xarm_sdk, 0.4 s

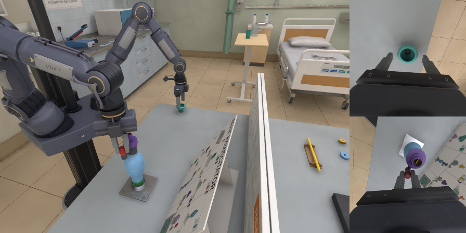R 556 -131 231, 0 1 -100, 67 75 1, 17. L 346 461 65, 0 0 -100, -32 95 0, 82. Base. Camera 967 -387 625, -53 66 -53, 80 60 -3
right.set_servo_cartesian([556.0, -130.9, 230.8, 179.7, -0.1, 138.3])
right.set_gripper_position(129)
left.set_servo_cartesian([346.1, 461.1, 65.2, -179.8, 0.1, -161.5])
left.set_gripper_position(636)
base.move(0.0, 0.0, 0.0)

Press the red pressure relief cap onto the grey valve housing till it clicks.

right.set_servo_cartesian([555.0, -129.8, 231.3, 180.0, -0.4, 138.3])
right.set_gripper_position(0)
left.set_servo_cartesian([346.5, 461.1, 65.4, -179.8, 0.1, -161.5])
base.move(-0.1, 0.2, 0.0)
